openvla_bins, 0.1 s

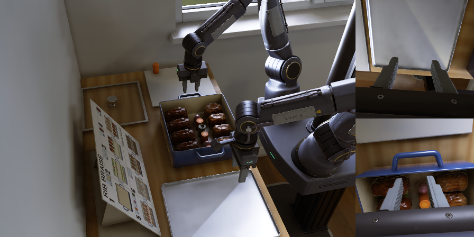R 52 -120 1498, -3 64 77, 98 -14 16, 38. L 186 160 1135, 0 73 68, -21 -67 71, 53. Base. Camera 1946, 0 -73 -68

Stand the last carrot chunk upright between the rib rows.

117 115 142 125 129 127 105 128 128 128 128 128 128 122 128 128 128
